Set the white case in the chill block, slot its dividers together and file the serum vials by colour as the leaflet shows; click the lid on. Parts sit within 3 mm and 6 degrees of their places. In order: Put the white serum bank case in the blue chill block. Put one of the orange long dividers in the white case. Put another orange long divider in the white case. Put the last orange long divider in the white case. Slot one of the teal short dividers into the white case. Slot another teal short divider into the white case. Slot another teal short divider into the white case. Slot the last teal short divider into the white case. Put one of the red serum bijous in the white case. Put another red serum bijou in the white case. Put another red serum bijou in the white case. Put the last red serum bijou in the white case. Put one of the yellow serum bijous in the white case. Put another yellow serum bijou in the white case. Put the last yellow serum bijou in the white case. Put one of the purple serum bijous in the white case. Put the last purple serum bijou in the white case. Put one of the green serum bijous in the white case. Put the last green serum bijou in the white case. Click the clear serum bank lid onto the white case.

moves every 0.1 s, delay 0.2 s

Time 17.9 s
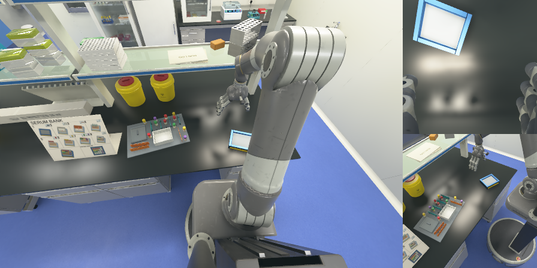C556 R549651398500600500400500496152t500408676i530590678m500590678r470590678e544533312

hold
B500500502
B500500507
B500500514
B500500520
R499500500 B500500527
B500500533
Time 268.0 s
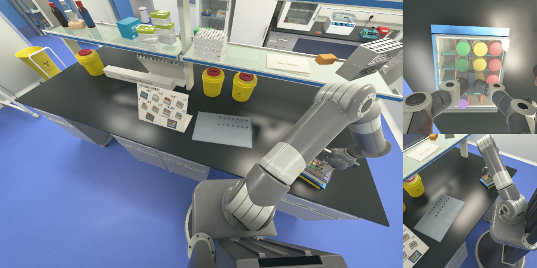C556 R679693321503600503567496574006t500486675i530600675m500515677r470599675e598566321

R499501500t500499500m500501500
Rt500498500m500502500
Rt500496500m500503500
Rt500495500m500503500
Rt500490500i500512493m500507500r500512492
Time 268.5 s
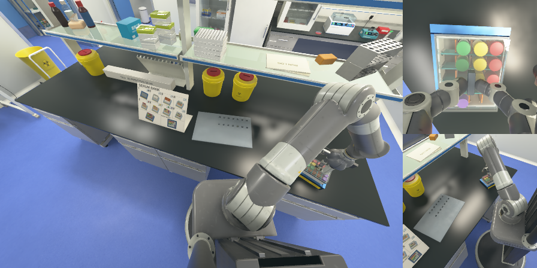C556 R679695321503600503567496574010t500484675i530600675m500518678r470599675e598566321

Rt500488501i500515491m500504500r500519488
Rt500488501i500513491r500519487
Rt500490501i500508494r500514490
Rt500492501i500505496
Rt500494502i500507495r500508493
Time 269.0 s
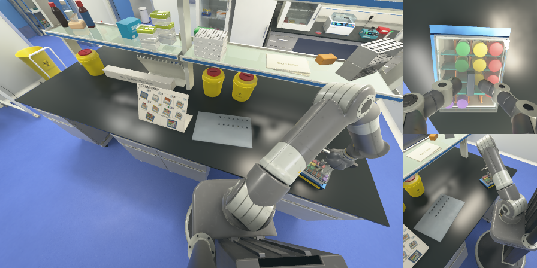C556 R679695321503600503567496574025t500475675i530612667m500523678r470617663e598566321

R500500500t500488501m500507500r500505496
R500493499t500479501i500505496m500515501r500504496
R499485499t500475500i500506494m500517501
R499476499t500489500i500506494m500512500
R499470499t500500499i500505495
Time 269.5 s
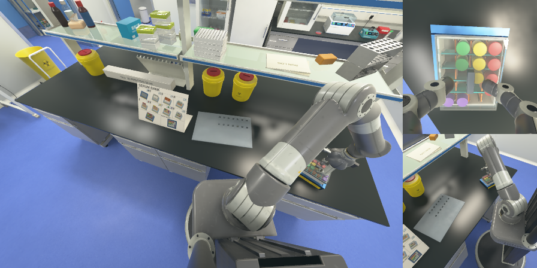C556 R679693321503600503567496574049t500460676i530619662m500532678r470623658e597566321

R494467498t500506500
R489467495
R483469491
R478471489
R477473488
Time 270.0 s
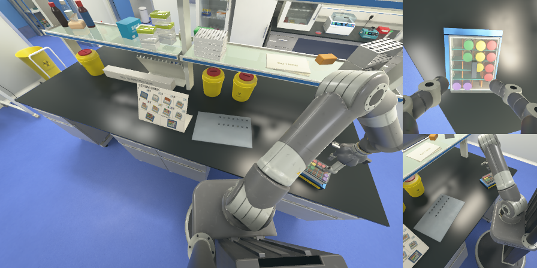C556 R674674318504600503567495574061t500457676i530624657m500541678r470624657e588553316

R478476489
R483481491
R489487494e488491497
R495494497
R498499500
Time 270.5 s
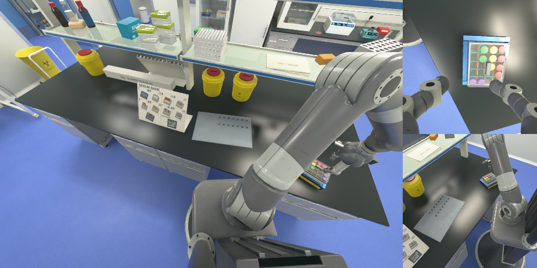C556 R665663313504600504567495574060t500457676i530624657m500541678r470624657e578542311

hold
hold
hold
hold
hold
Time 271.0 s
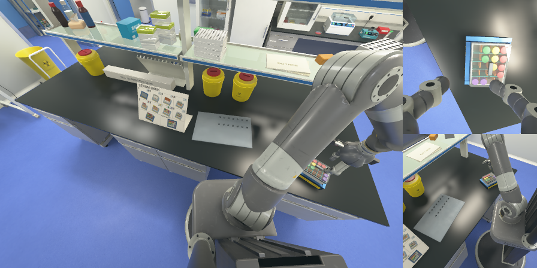C556 R664662313503600503567496574060t500457676i530624657m500541678r470624657e577542311

hold
hold
hold
hold
hold
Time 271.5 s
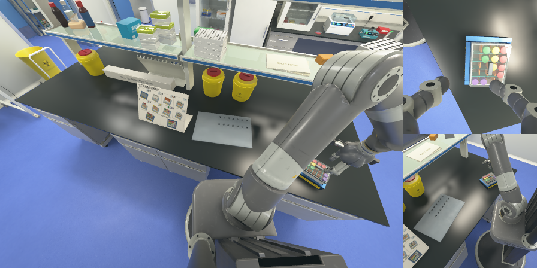C556 R664662313503600503567496574060t500457676i530624657m500541678r470624657e577542311

done
